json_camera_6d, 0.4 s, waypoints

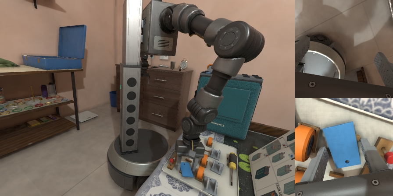R 170 305 589, -6 96 29, -100 -7 1, 56. L -45 -178 1539, -6 96 29, 94 -3 33, 110. Base. Camera 959, 6 -95 -29
{"right": {"position": [0.170, 0.305, 0.589], "rotation": [-0.034, 0.284, -0.958, -0.998, -0.068, 0.015], "gripper": 0.056}, "left": {"position": [-0.045, -0.178, 1.539], "rotation": [-0.322, -0.294, 0.900, 0.944, -0.035, 0.327], "gripper": 0.110}, "base": [0.000, 0.000, 0.000]}

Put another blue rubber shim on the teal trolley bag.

{"right": {"position": [0.171, 0.305, 0.589], "rotation": [-0.026, 0.289, -0.957, -0.997, -0.075, 0.004], "gripper": 0.016}, "left": {"position": [-0.045, -0.178, 1.539], "rotation": [-0.322, -0.294, 0.900, 0.945, -0.035, 0.326], "gripper": 0.110}, "base": [0.000, 0.000, 0.000]}
